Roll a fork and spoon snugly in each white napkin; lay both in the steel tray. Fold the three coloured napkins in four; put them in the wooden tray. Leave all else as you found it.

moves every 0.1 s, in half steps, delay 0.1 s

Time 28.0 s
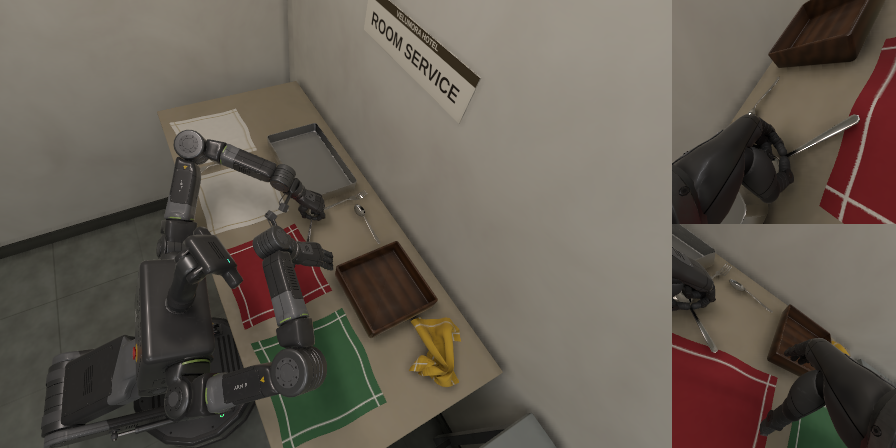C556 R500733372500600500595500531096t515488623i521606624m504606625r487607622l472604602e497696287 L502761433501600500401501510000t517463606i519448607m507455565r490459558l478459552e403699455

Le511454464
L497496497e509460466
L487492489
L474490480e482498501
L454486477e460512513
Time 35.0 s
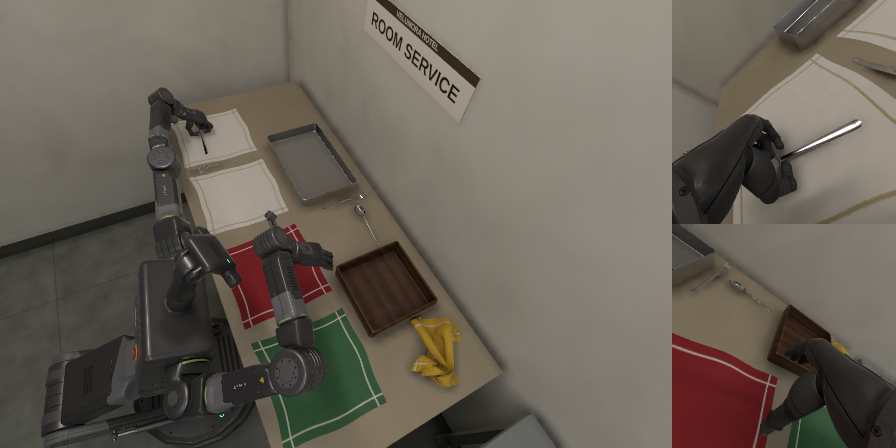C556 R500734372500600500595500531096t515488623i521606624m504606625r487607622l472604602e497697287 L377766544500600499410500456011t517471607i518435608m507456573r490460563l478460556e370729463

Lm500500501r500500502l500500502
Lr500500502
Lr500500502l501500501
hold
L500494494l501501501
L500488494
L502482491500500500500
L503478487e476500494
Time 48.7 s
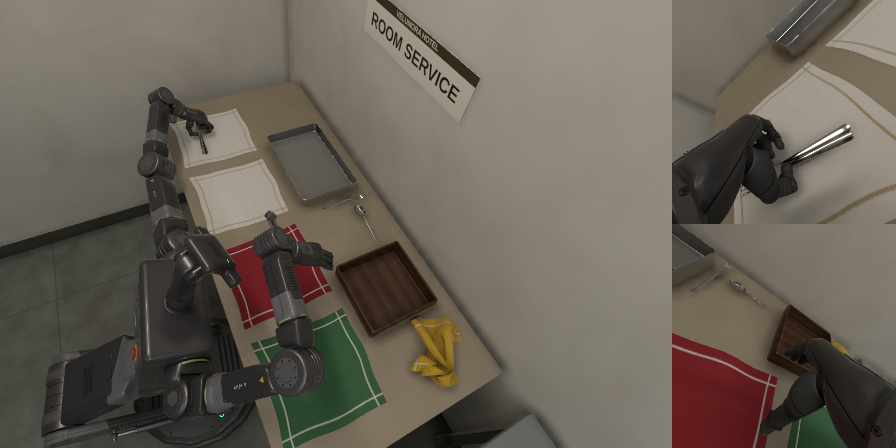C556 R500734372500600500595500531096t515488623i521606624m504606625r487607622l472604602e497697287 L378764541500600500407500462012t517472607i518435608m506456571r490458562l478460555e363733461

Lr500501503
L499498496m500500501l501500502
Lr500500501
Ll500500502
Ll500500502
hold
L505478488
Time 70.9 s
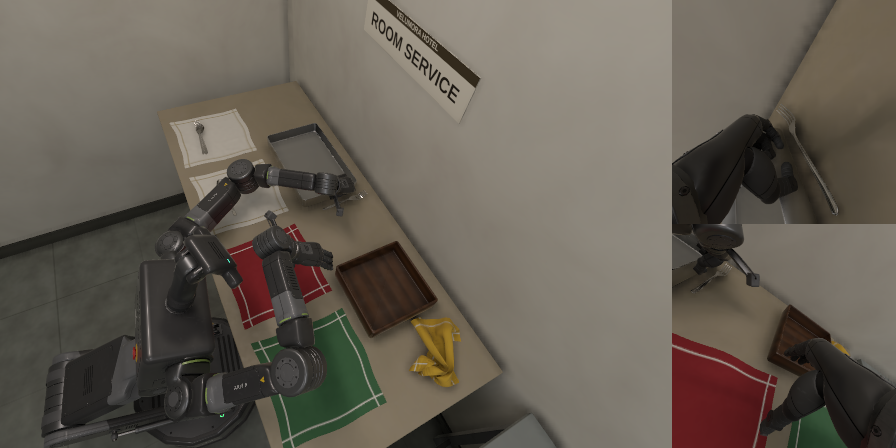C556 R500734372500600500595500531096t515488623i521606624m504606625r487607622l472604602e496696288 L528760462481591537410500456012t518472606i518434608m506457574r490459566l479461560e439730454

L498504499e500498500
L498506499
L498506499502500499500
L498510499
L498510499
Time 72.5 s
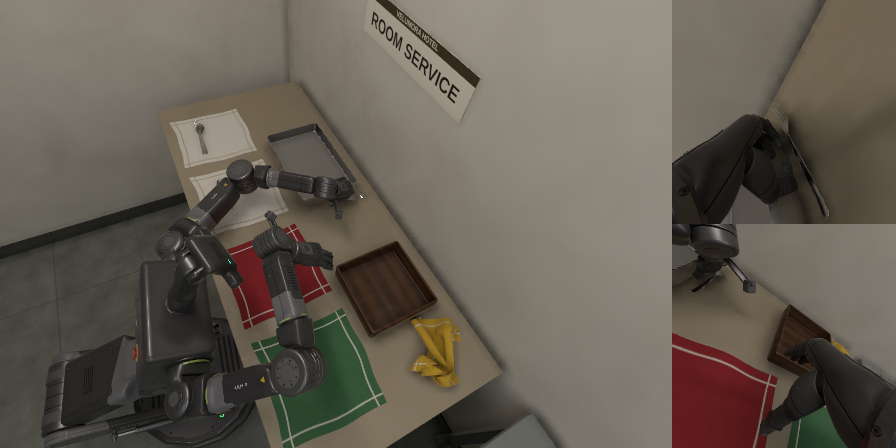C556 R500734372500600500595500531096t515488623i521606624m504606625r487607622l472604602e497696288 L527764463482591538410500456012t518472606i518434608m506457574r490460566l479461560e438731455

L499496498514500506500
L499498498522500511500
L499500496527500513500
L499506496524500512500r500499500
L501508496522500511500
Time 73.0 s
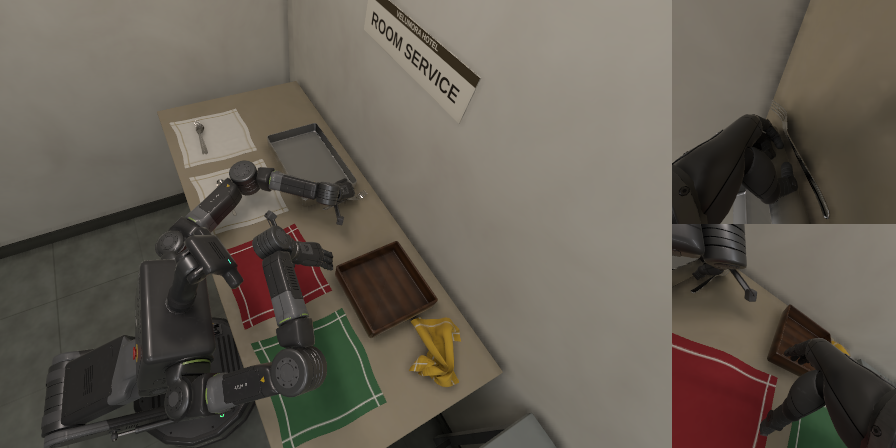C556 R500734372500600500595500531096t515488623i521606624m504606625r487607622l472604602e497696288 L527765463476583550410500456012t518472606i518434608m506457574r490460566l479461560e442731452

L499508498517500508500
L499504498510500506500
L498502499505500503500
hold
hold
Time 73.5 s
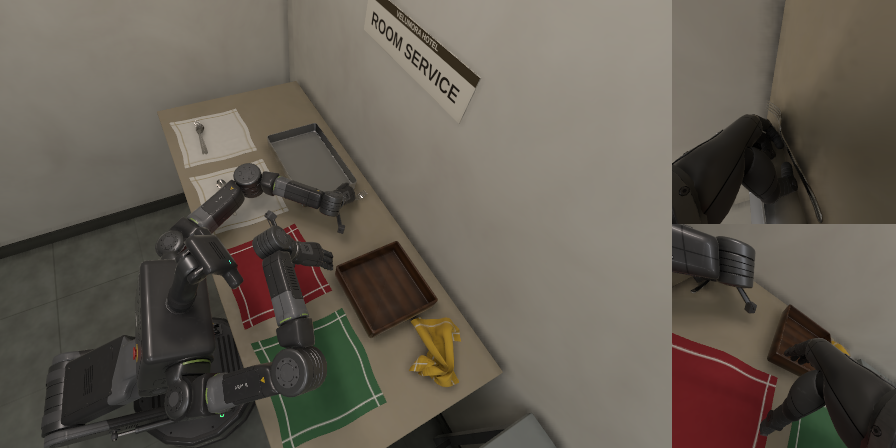C556 R500734372500600500595500531096t515488623i521606624m504606625r487607622l472604602e496696288 L527766463470575560410499456012t518472606i518434608m506457574r490460566l479461560e445731450

hold
L502496491
L505496486499500498500
L505496482496500495500
L507496479490500494500
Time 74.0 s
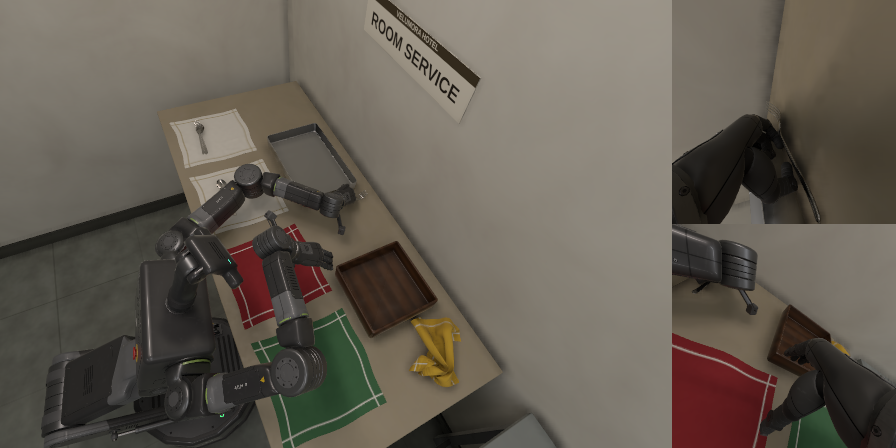C556 R500734372500600500595500531096t515488623i521606624m504606625r487607622l472604602e496696288 L528767462471575560410500456012t518472606i518434608m506457574r490460566l479461560e445731450

L508496477483494492500
L508496475478488487500
L507498473477480485500e513498488
L505498474478474487500
L505496472480472487500
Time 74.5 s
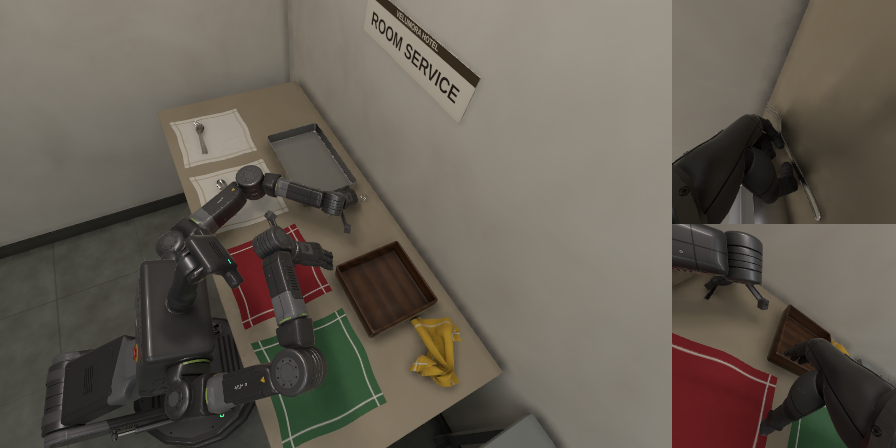C556 R500734372500600500595500531096t515488623i521606624m504606625r487607622l472604602e496696288 L530767456474586543416501446012t518472606i518434608m506457574r490460566l479461560e447731448

L504498470482472486500
L503498472484472486500
L501496473486472485500
L498496478488474487500
L497494482491478490500
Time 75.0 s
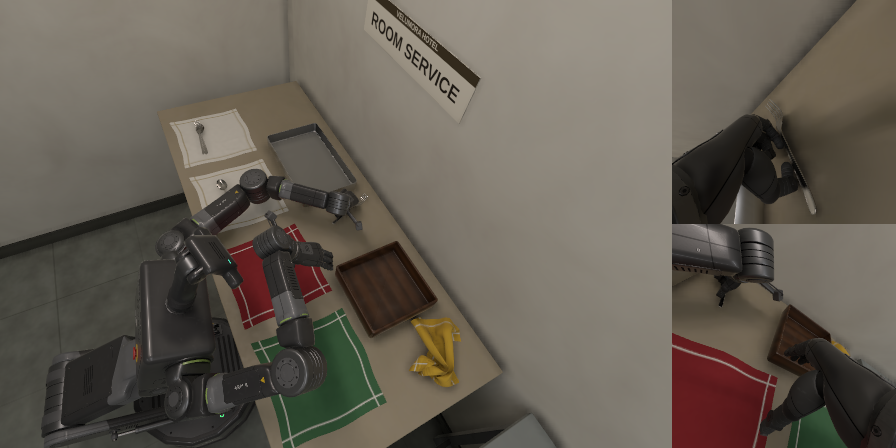C556 R500734372500600500595500531096t515488623i521606624m504606625r487607622l472604602e496696288 L531767448477595522432501427012t518472606i518434608m506457574r490460566l479461560e451732445

L495486491492486492500
L494476500493494491500
L493478504
hold
hold
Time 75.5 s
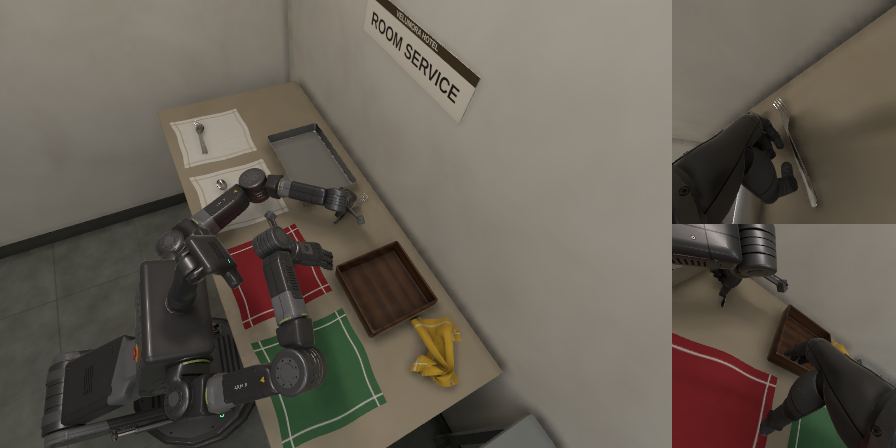C556 R500733372500600500595500531096t515488623i521606624m504606625r487607622l472604602e496696288 L530764447481597515439500421012t518472606i518434608m506457574r490460566l479461560e450732445

hold
L499496498500506500500
L499494498498514501500
L502492499496520499500
L502494501496526499500
L502494501496532499500
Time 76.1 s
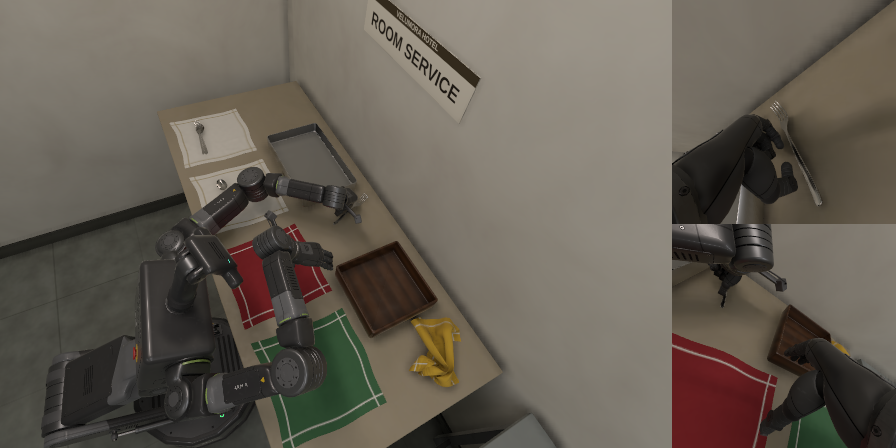C556 R500734372500600500595500531096t515488623i521606624m504606625r487607622l472604602e496696288 L531763447483597515431499428012t518472606i518434608m506457574r490460566l479461560e449732447

L504492501494536500500e481500515
L504490501494536500500e481500515
L504492501496536499500e485504512
L504494501494536500500e485508512
L506492500493536498500
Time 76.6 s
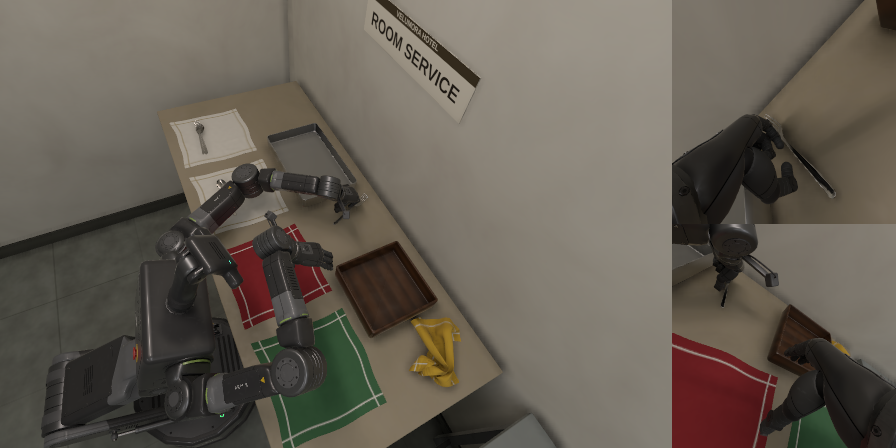C556 R500734372500600500595500531096t515488623i521606624m504606625r487607622l472604602e497697288 L533762448488598515411496454012t518472606i518434608m506457574r490460566l479461560e443733451

L505496503493536498500
L507494502494536500500
L507494502494536500500
L506494500494536500500
L505496503494536500500
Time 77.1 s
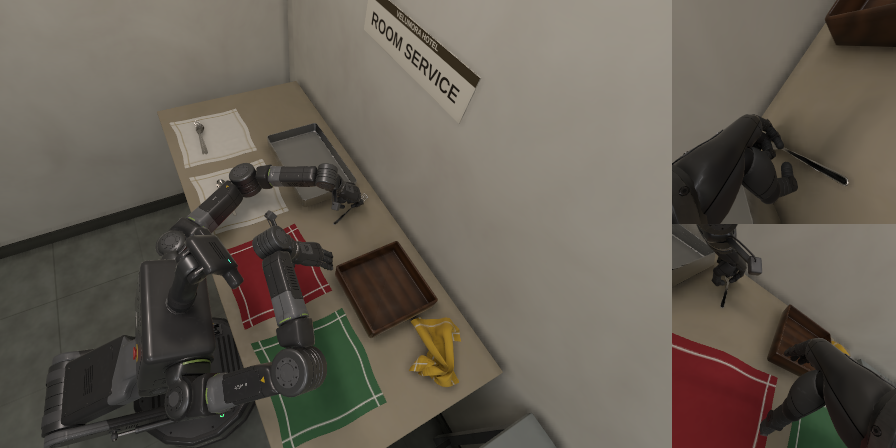C556 R500734372500600500595500531096t515488623i521606624m504606625r487607622l472604602e497696288 L535762449493599512401495486012t518472606i518434608m506457574r490460566l479461560e440735454

L505498503494536500500
L507498502495536497500
L506496500495538497500
L506496500494538500500
L506498500494536500500
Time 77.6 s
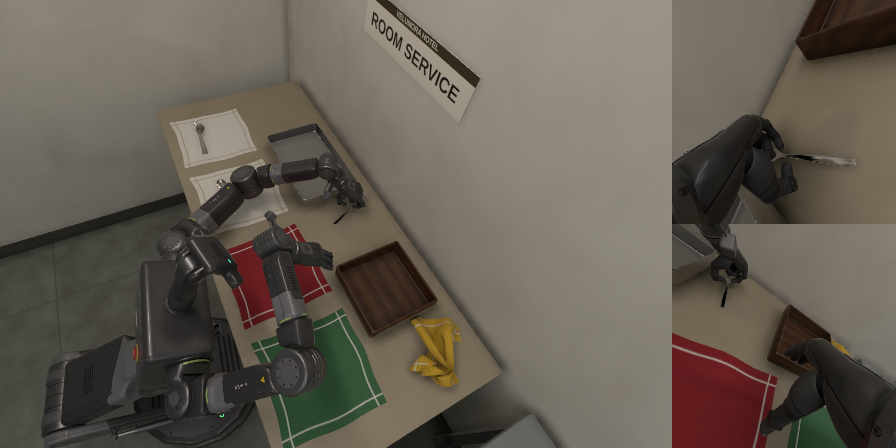C556 R500734372500600500595500531096t515488623i521606624m504606625r487607622l472604602e497696288 L537761450497600508402496520012t518472606i518434608m506457574r490460566l479461560e441737453

L506500500496536499500
L507500502496536499500
L507498502494536500500
L506498500494536500500
L504498501496532499500
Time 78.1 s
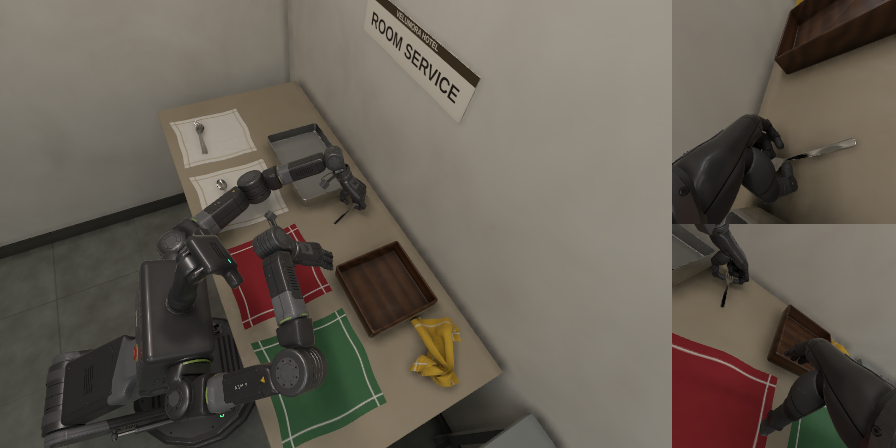C556 R500734372500600500595500531096t515488623i521606624m504606625r487607622l472604602e497696288 L539762451499600503414498551012t518472606i518434608m506457574r490460566l479461560e448737448

L504498499498528501500
L502498499498522501500
L499498496498516501500
hold
hold
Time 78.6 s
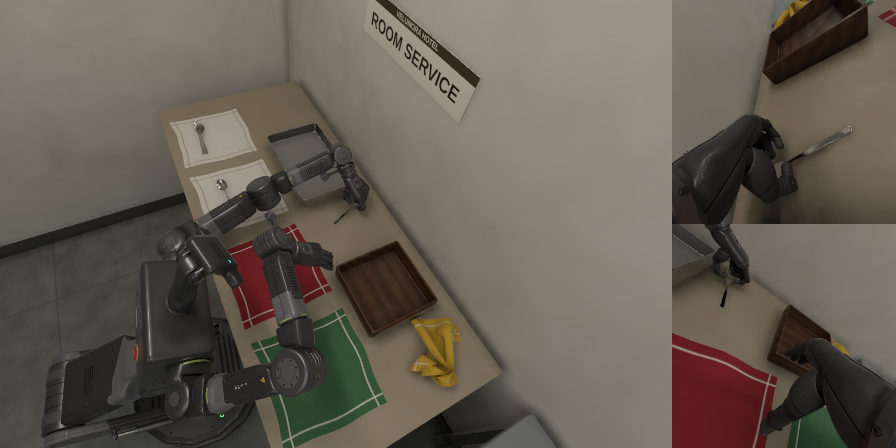C556 R500734372500600500595500531096t515488623i521606624m504606625r487607622l472604602e496696288 L541762451500600500426500567012t518472606i518434608m506457574r490460566l479461560e458731437

hold
hold
hold
hold
L495506495499500498500
L491514496
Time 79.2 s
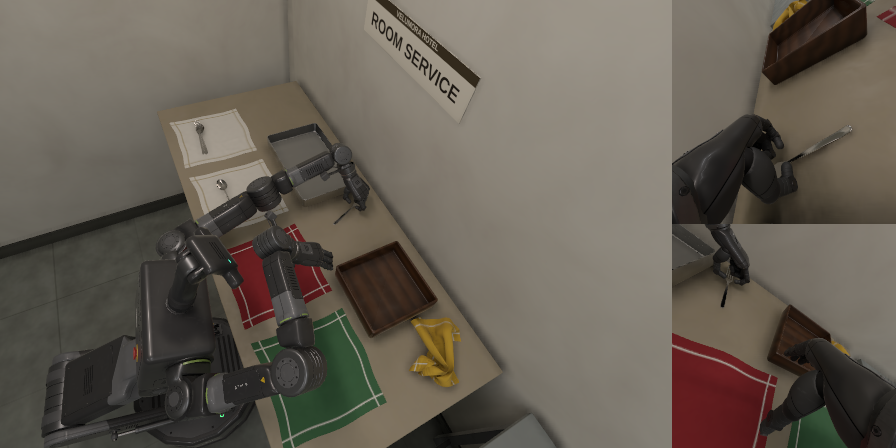C556 R500734372500600500595500531096t515488623i521606624m504606625r487607622l472604602e496696288 L541762451500600500426500567012t518472606i518434608m506457574r490460566l479461560e459731436

L491518496
L495514495
L496510495
L497508497
L497504497
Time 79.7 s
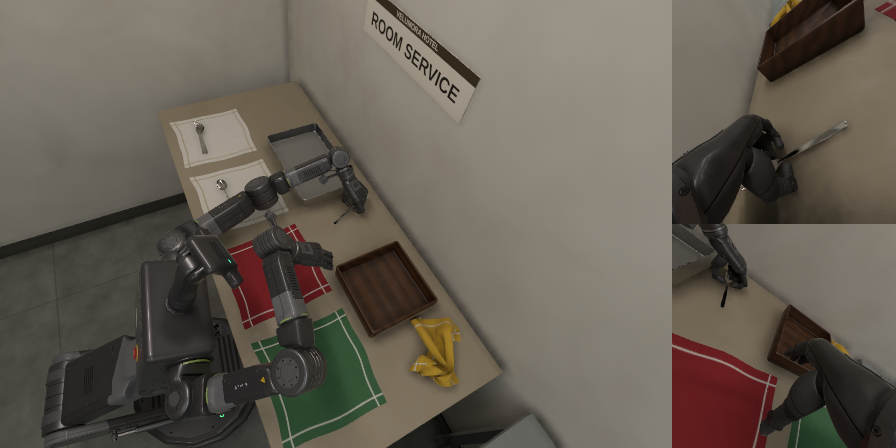C556 R500734372500600500595500531096t515488623i521606624m504606625r487607622l472604602e497696288 L540767451500600500426500567012t518472606i518434608m506457574r490460566l479461560e455736441

L497502497
hold
hold
Lt500497500i500503500
Lt500495500i501505500
hold
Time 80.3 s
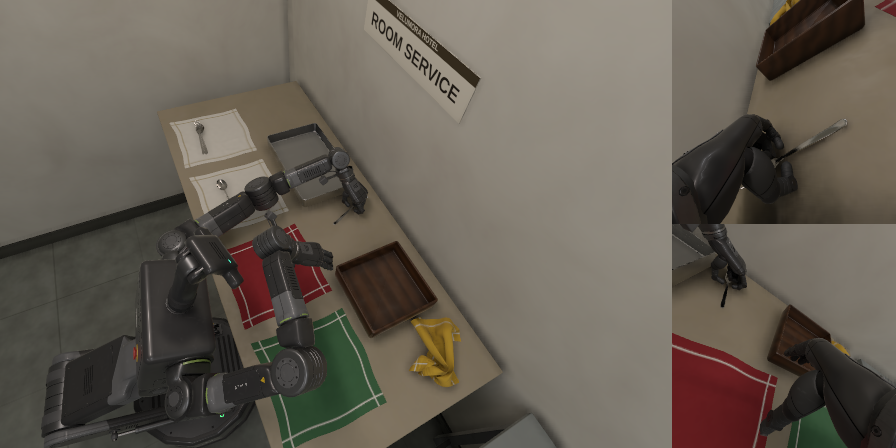C556 R500734372500600500595500531096t515488623i521606624m504606625r487607622l472604602e496696288 L540768451500600500426500567010t518471606i518435608m506457574r490460566l479461560e455737441

Li501505500
Li500505500
Lt500499500i500505500
Lt500498500i500505500
Lt500497500i501505500
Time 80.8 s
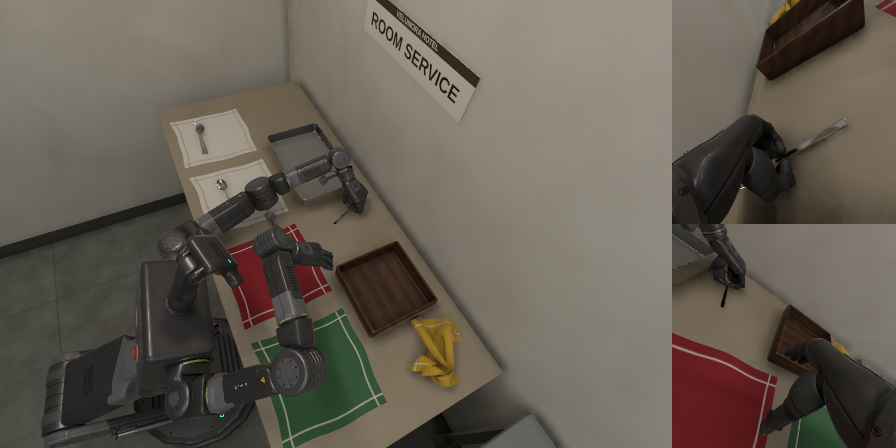C556 R500734372500600500595500531096t515488623i521606624m504606625r487607622l472604602e497696288 L540768451500600500426500567001t518466606i519443608m506457574r490460566l479461560e455737441

Lt500496500i501505500
hold
Lt500500499i500502499
Lt500498498i500503497m500500497r500500497l500500498
hold
Lt501496498i501504498m500500497r500500497l501500497
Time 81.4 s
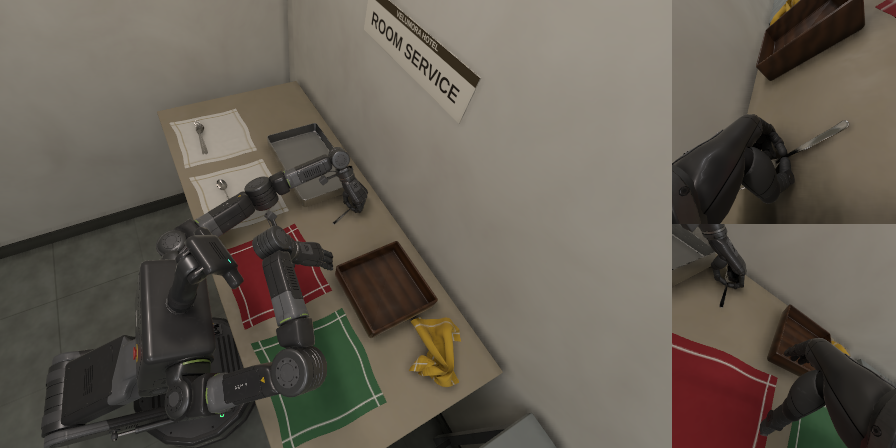C556 R500734372500600500595500531096t515488623i521606624m504606625r487607622l472604602e497696288 L540768451500600500426500567000t518465606i519447608m506457573r490460565l479461559e455737441

Lm500500497r500500497
Lm500500497l501499498
Lt500496499m500500497r500500497l500500498
hold
Lm500500497r500499497l500500498
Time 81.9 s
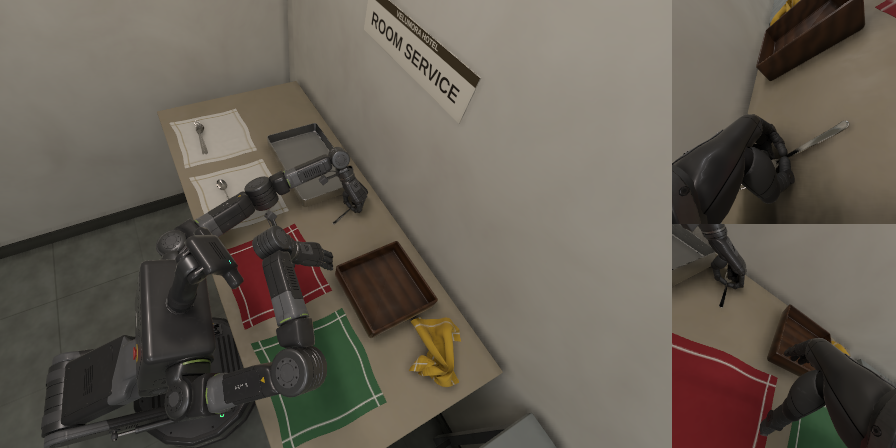C556 R500734372500600500595500531096t515488623i521606624m504606625r487607622l472604602e496696288 L540767451500600500426500567000t518464606i520448608m506456568r490460561l479460555e456736441

L497498497
L497494497
L497488497m500499498r500499499l500499499
L495482495
L494478493
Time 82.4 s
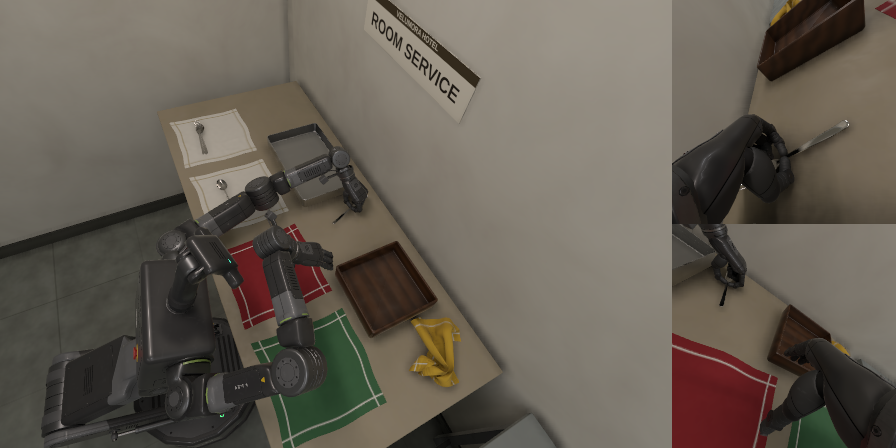C556 R500734372500600500595500531096t515488623i521606624m504606625r487607622l472604602e497697288 L540766451500600500426500567000t518464606i520448608m506456565r490459558l478460553e456736440

L490476494
L490478492
L490484494
hold
hold
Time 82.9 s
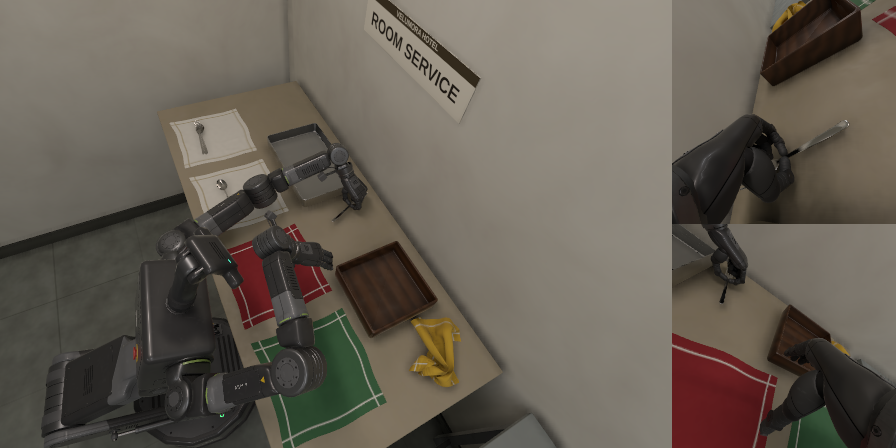C556 R500734372500600500595500531096t515488623i521606624m504606625r487607622l472604602e496696288 L539762450500600500426500567000t518464606i520448608m506455564r490458558l478459553e454735442

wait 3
L494498493
hold
Le501494498
hold
hold
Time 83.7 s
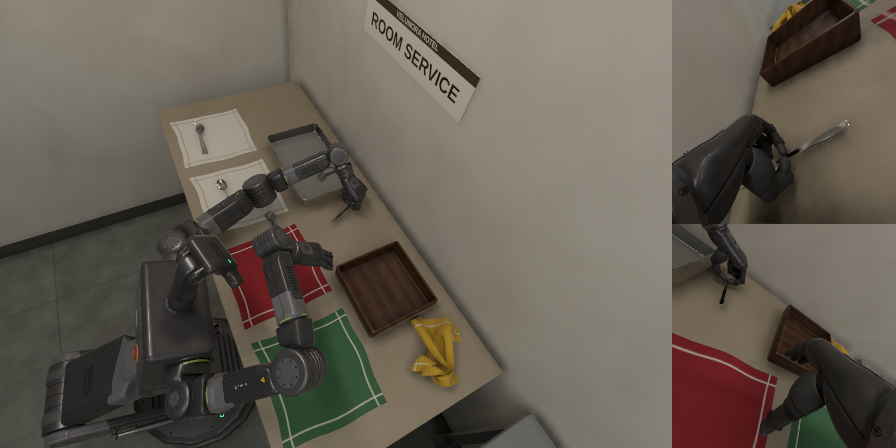C556 R500734372500600500595500531096t515488623i521606624m504606625r487607622l472604602e496696288 L538762450500600500426500568000t518464606i520448608m506455564r490458558l478459553e454735443

L486492487
L473488476
L457482466
L447480457
L434476448
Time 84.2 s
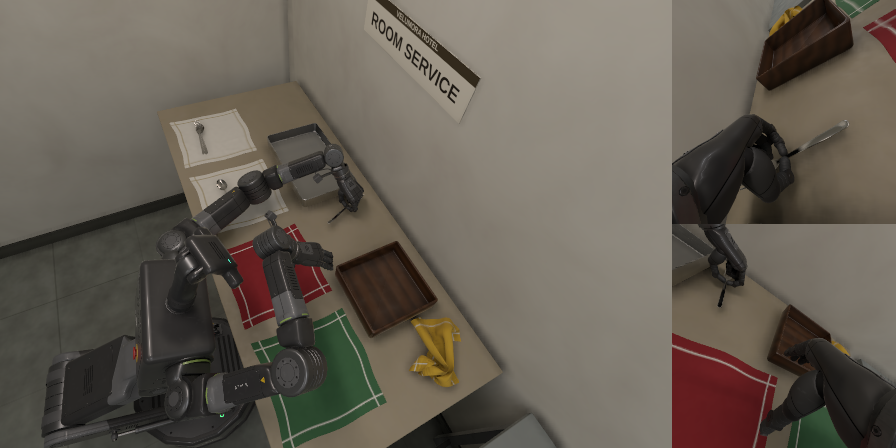C556 R500734372500600500595500531096t515488623i521606624m504606625r487607622l472604602e496696288 L534761446500600500426500567000t518464606i520448608m506455564r490458558l478459553e447737449

L424476444e436510545
L421478445
L417480446
L415478449500492500500t501496498r500499499l500499499
L414480453500482500500
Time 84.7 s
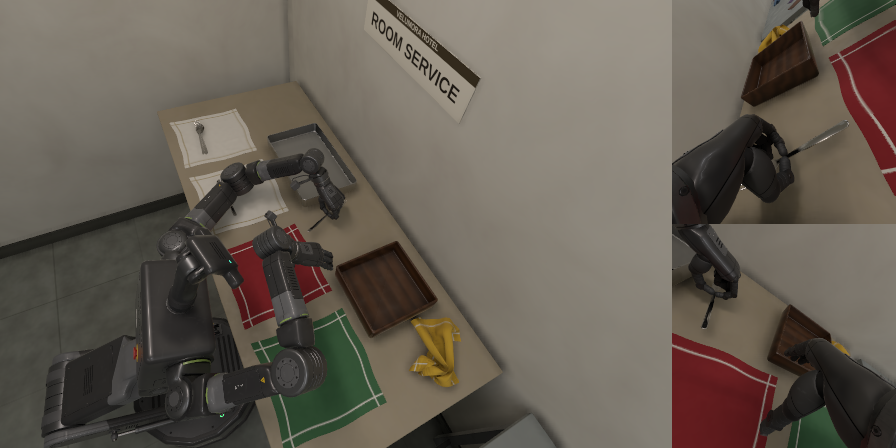C556 R500734372500600500595500531096t515488623i521606624m504606625r487607622l472604602e497697288 L515756433501600500426500567000t518464606i520448608m506455564r490458558l478459553e430741460

L412484460498474501500
L408486465498468501500e421492522
L405486472498466501500
L405488478498466501500
L405492487499466502500
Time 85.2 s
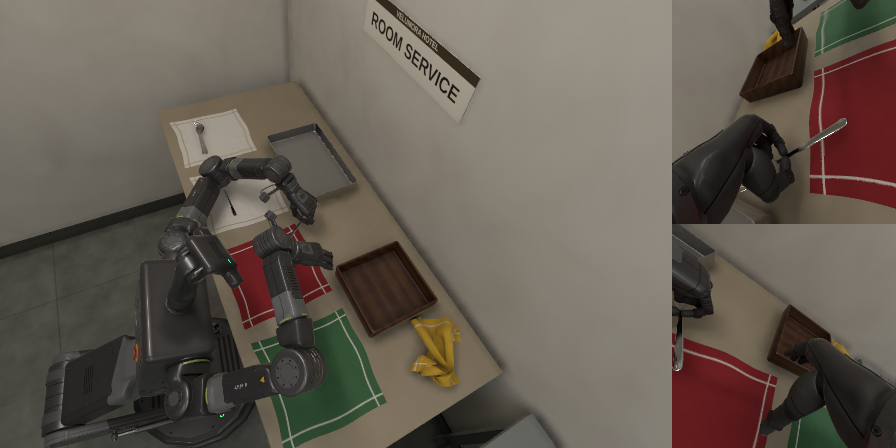C556 R500733372500600500595500531096t515488623i521606624m504606625r487607622l472604602e496696288 L491752423501600500412501548000t518464606i520448608m506455564r490457557l478458552e409740467

L404494497501466502500
L405494508500466500500
L405496516500464500500
L407498525499464502500
L411500533499466502500
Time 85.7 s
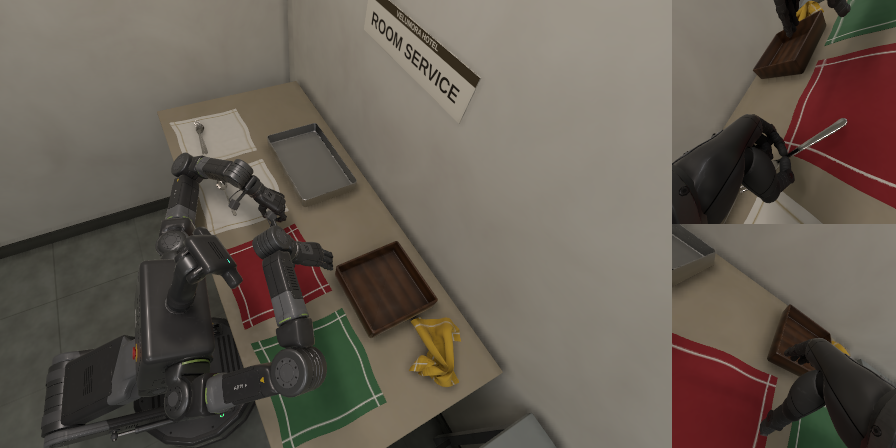C556 R500734372500600500595500531096t515488623i521606624m504606625r487607622l472604602e497697288 L466751424501600500402501518000t518464606i520448608m506455564r490457557l478458552e384739467

L412504541501466502500
L415504546500466500500e391514459
L421504551500466500500
L422506557501466502500
L425508560501466502500
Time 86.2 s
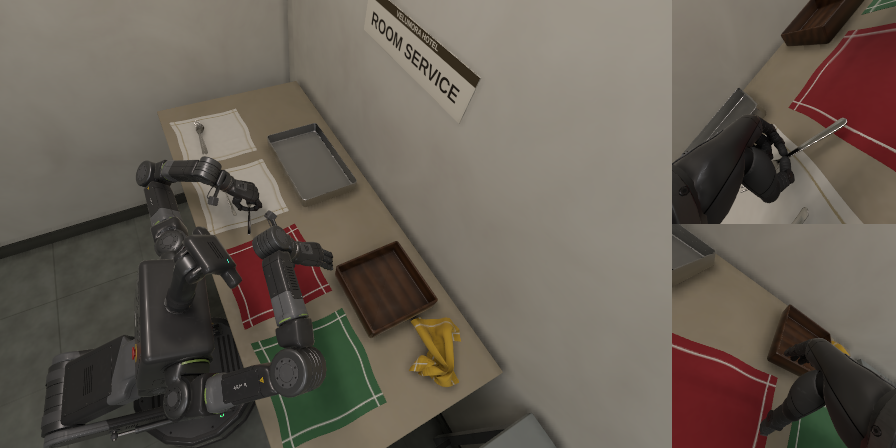C556 R500733372500600500595500531096t515488623i521606624m504606625r487607622l472604602e497696287 L443753435501600500401501486000t518464606i520448608m506455564r490457557l478458552e355742458

L430510563501466502500
L433512566500466500500
L435514566500468500500e443520443
L442516560502480501500
L454516550
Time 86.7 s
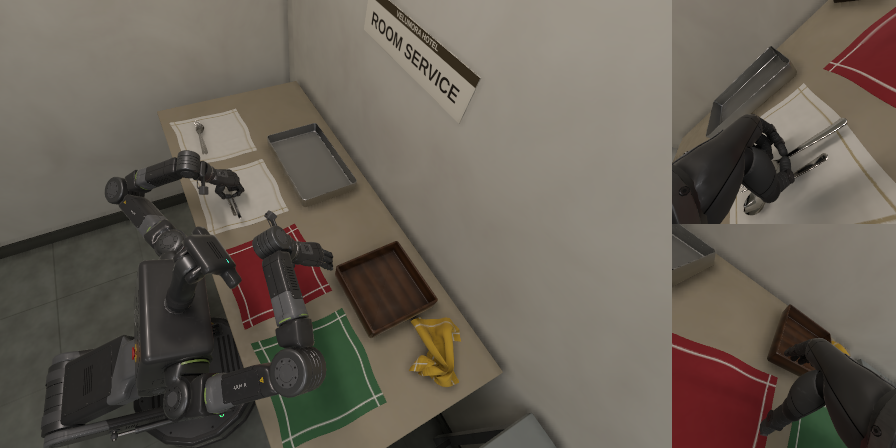C556 R500734372500600500595500531096t515488623i521606624m504606625r487607622l472604602e497697287 L425756453501600499410501457000t518464606i520448608m506455564r490457557l478458552e335747442

L468518536
L481518522
L490510509
hold
hold
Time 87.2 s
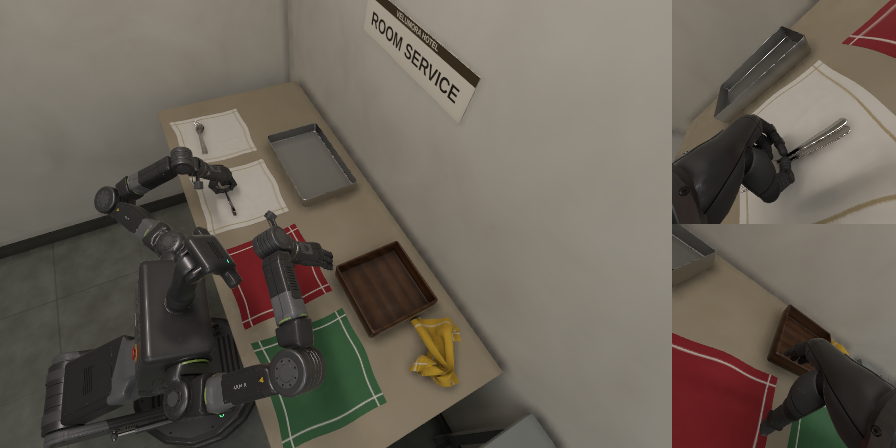C556 R500734372500600500595500531096t515488623i521606624m504606625r487607622l472604602e497697287 L417761462500600500411500454000t518464606i520448608m506455564r490457557l478458552e329750435

hold
hold
hold
L502496499
hold
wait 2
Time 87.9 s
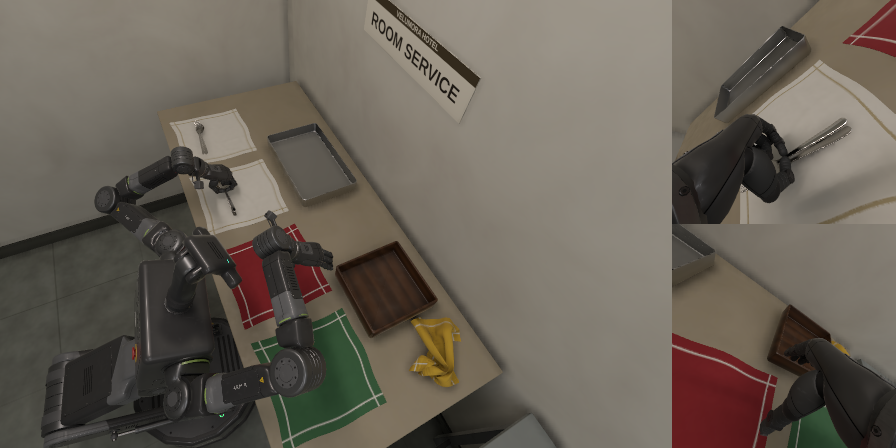C556 R500734372500600500595500531096t515488623i521606624m504606625r487607622l472604602e497697287 L418761462500600500411500454000t518464606i520448608m506455564r490457557l478458552e329750435

L497502497500502500500
L496508495
L497508497
L498506499
hold
L499502498t501497498i500502499
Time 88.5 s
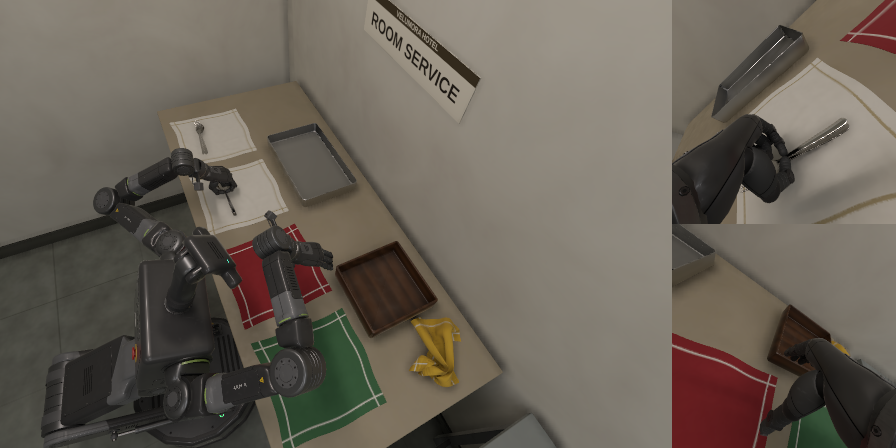C556 R500734372500600500595500531096t515488623i521606624m504606625r487607622l472604602e497697288 L417763462500600500411500455000t518464606i520448608m506455564r490457557l478458552e328750434

Lt500499500i500501500
Lt500501500i500499500
Lt500502500
Lt500503500i500498500
Lt500503500i500497500
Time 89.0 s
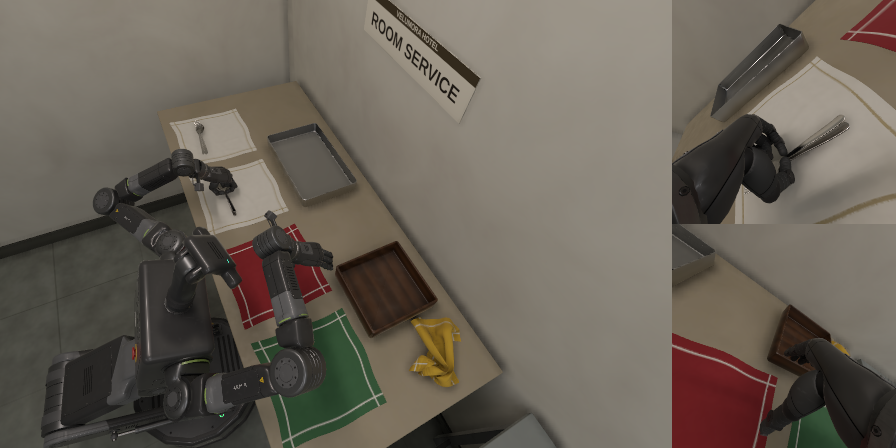C556 R500734372500600500595500531096t515488623i521606624m504606625r487607622l472604602e497697288 L417764462500600500411500455000t518465607i520447608m506455564r490457557l478458552e328750434

Lt500507501i499490500m500501504r500500503l500501501
Lt499507500i498489500m500500506r500500504l501503503
Lt499504500m500500506r500501503l500501503
Lm500500506r500501502l500501502
L499496496t500499500r500503504l500500502
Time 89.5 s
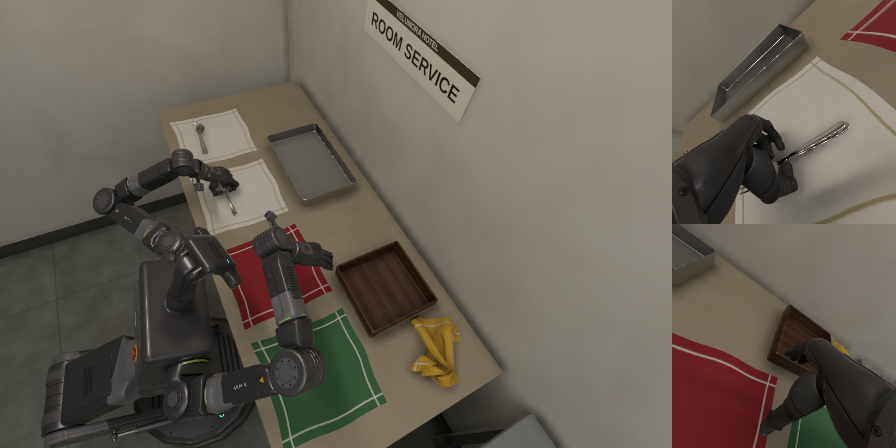C556 R500734372500600500595500531096t515488623i521606624m504606625r487607622l472604602e497697288 L417764462500600500411500455012t518472607i518436608m506456569r490458560l478460554e328750434

L499488496r500502504
L499476498m500500501l501500502e510502514
L498464499m500500501r500500502
L498458499l500500502
L499470496l500500502
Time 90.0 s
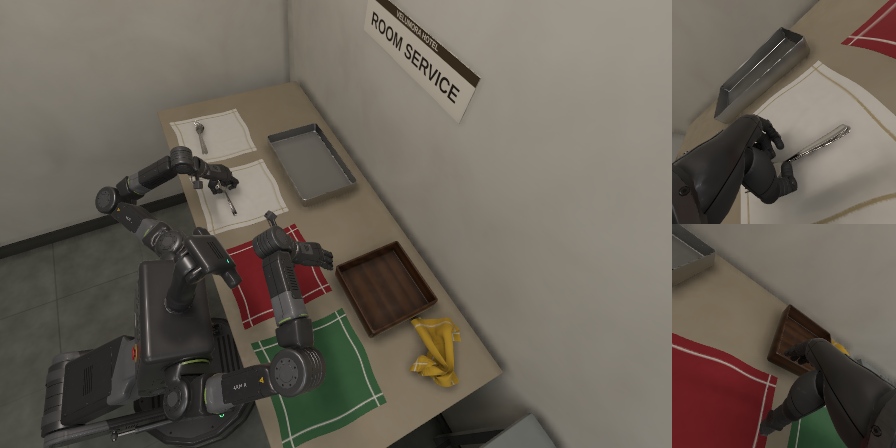C556 R500734372500600500595500531096t515488623i521606624m504606625r487607622l472604602e497697287 L417760462500600501411501455011t518472607i518435608m506456574r490460565l479461557e330750436

hold
hold
hold
R497494497 L498494499
R497484497e499492502 L498486499499502498500e489472491
R495472497501500498500e494482502 L497476497e479446485
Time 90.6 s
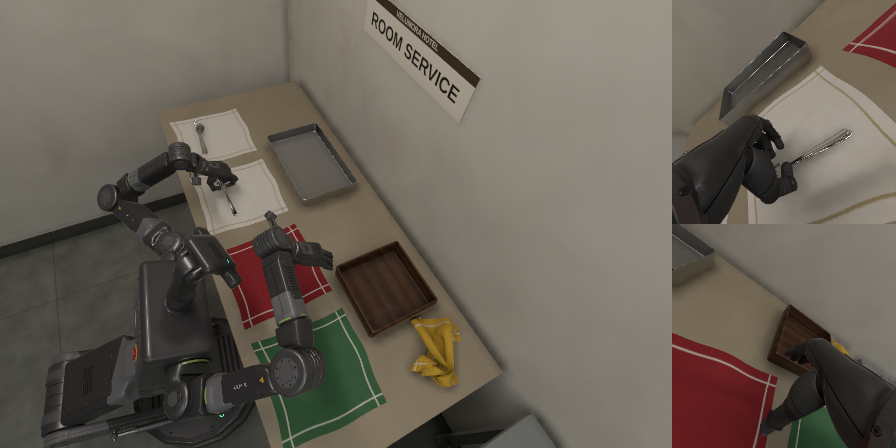C556 R500733372500600500595500531096t515488623i521606624m504606625r487607622l472604602e497697287 L417756462500600500411500455011t518472607i518435608m506456574r490460566l479461559e331749437

R495462495e490470501 L495464495e475430486
R495458495e487464499 L495458497e477424492
R497450497e485456498 L498450499e480420495
R498446499e484456500 L499444498501500498500e483420498
R499446498e481452499 L499446498e485424500
